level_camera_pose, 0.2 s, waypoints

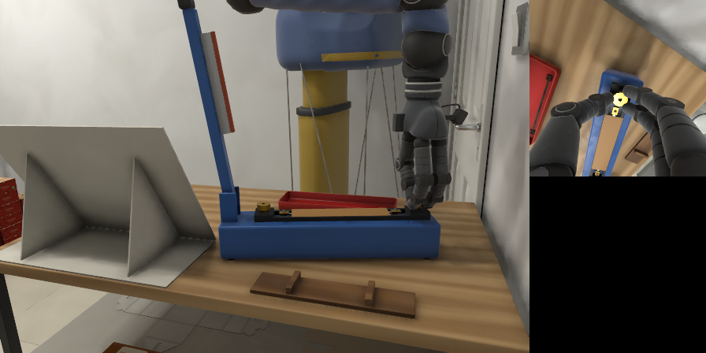R 270 247 720, -1 100 0, 12 0 -99, 13, tips 0 -18 176, 15 18 177, -15 18 178. Base. Camera 356, -1 27 96, 100 4 0
R567562430499600500512500401013t500500500i500500500m500500500 B500500500

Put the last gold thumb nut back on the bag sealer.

R568562430499600500475500403000t500506497i500496499m500494498
